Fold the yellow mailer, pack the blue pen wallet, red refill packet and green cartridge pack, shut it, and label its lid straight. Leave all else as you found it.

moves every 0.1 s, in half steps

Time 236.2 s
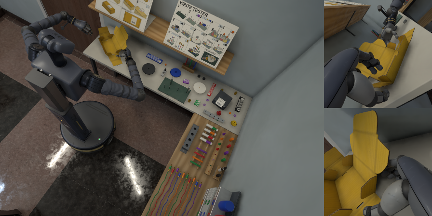C565 R454872549423547543549502587076t515501624i521592625m504592626r488593621l472594607e498843429 L385859583554584498424550542042t515482624i524425625m506425625r490460566l478461560e287824542

hold
R496496497 L498498498
hold
L500498498
hold
hold
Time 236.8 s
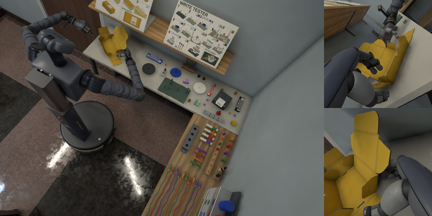C565 R453871548423547543549501587076t515501624i521592625m504592626r488593621l472594607e498843429 L385858583554584498424550542042t515482624i524425625m506425625r490460566l478461560e287824542

R503502492500502498500t500497500i500503500m500503499r500503500l500502499 L521500495503504509500
R505502483498502498500t500496500i500504500m500504499l500503499 L546498490509508520500
R508502479498502498500t500493500i500507500m500507500r500507500l500506497 L565498485514510527500
R509502481498504498500t500497500i500503500m500503500r500503500l500503498 L572498484515512529500
R505502483498504498500t500493499i500506500m500507500r500507500l500506497 L578500481515514529500e573472537
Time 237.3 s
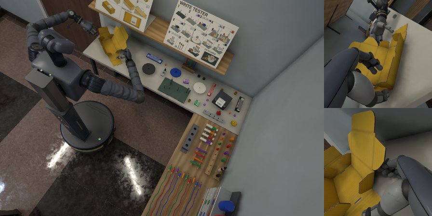C565 R455872545425549544551501586089t515495624i521599625m504598625r488599621l472599605e498843425 L397859580538592502420531552042t515482624i524425625m506425625r490460566l478461560e298821549

R501502484498506498500t500497500i500503500m500504500r500504500l500503499 L582504481513514529500e589470537
R494504489496508497500t500493498i500507498m500508499r500507500l499506497 L589514479510516526500e604480532
R489504494497510495500t500498500i500501500m500503500r500503500l500501499 L594524473508516522500
R484502497497512495500t500493497i500509496m500508498r500508497l500505497 L581546475509516520500
R482500499495516495500t500495498i500507497m500505499r500505498l500504497 L560562480509514520500
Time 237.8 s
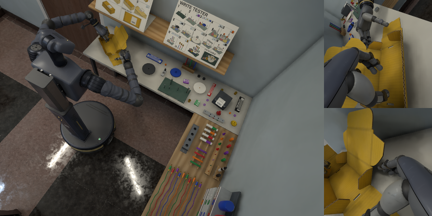C565 R453873542430553549558502581096t515488623i521605624m504607625r488607621l472604602e493850421 L420865574516598508425507565042t515482624i524425625m506425625r490460566l478461560e325817556

R482502499495516495500t500491495i500510495m500508496r500508496l500508495 L533560485506508515500
R482502499497516495500t500496498i500504498m500503498r500503498l500504497 L514548492505504507500
R480502499495516495500t500493496i500508495m500508495r500508495l500508493 L502538498
R480500499495516495500t500497498i500503498m500503498r500503498l500504497 L500528500
R482500499497516495500t500492495i500509494m500509494r500508494l499506495 L500524500500500500500
